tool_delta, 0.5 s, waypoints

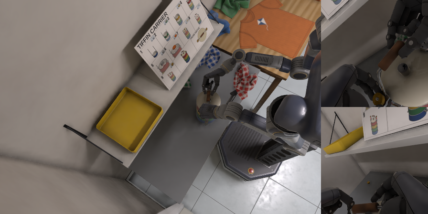R 101 1182 502, -22 44 -87, -97 0 24, 9, tips 15 29 125, 15 64 125, 6 43 74, -10 40 66, -21 39 60. L 91 1227 399, 0 100 0, 90 0 -44, 14, tips 15 -31 124, 24 -62 125, 6 -59 125, -10 -43 56, -22 -42 51. Base. Camera 1484, -12 93 34, 99 13 0

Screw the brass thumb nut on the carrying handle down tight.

R500500500500500500501t500501500i500501501m500500500r500500500l500500499 L501500500500500500509t500505500i500495500m500495500r501500500l500500500 B500500500
